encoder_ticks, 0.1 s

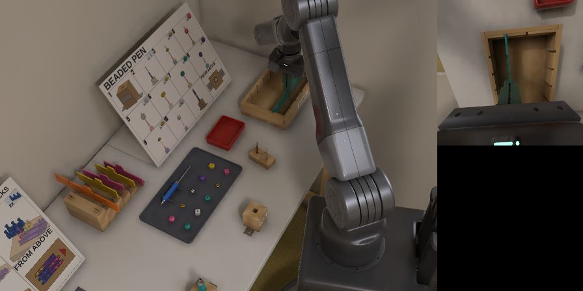R joints 61 53 76 0 51 -132, 279 -523 834, -1 1 -100, 95 -32 -1, 2. Torso joints 446. Base. Camera 143 755 2069, 18 -62 -76, -98 -21 -6
2737,2653,2910,2046,2633,547,2,446,0,0,2048

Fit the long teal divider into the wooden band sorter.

2737,2663,2912,2048,2621,546,0,446,0,0,2048
